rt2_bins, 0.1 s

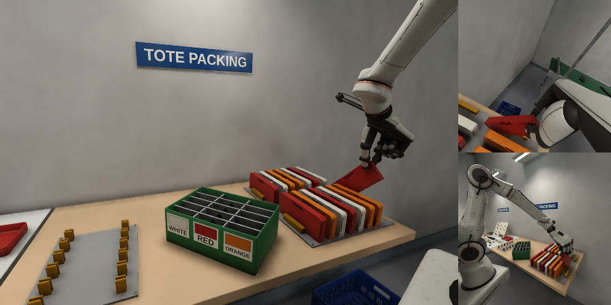R 403 -451 182, 18 -8 -98, -33 -94 2, 7, tips 22 45 176, 23 82 178, 9 63 92, -15 59 82, -31 59 74. Base. Camera 146 399 395, 74 -63 -24, -64 -77 2

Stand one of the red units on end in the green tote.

0 139 124 132 127 124 129 255 128 128 128 128 128 128 128 128 128 128 128 128 128 128 128 128 128 128
